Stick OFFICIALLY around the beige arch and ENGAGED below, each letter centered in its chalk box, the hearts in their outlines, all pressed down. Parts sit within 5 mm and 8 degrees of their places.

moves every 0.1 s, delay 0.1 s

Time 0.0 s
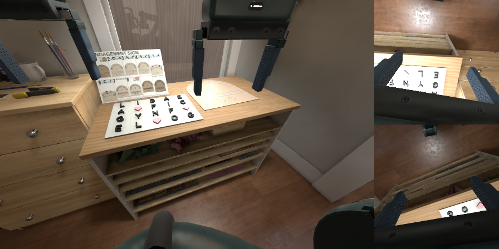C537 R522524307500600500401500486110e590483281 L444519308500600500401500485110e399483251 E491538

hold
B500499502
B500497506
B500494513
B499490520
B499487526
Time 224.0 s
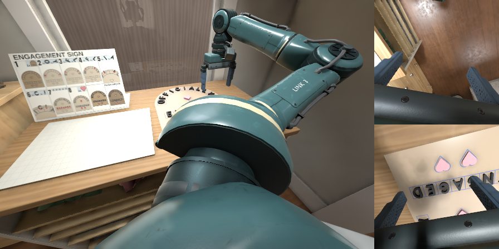C539 R533557379500600499405500469110e578522323 L404518216500600500467500405110e434482149 E428540

hold
hold
hold
hold
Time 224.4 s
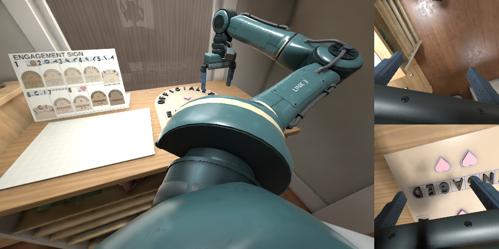C539 R533557379500600499405500469110e578522323 L404518216500600500467500405110e434482149 E428540

done
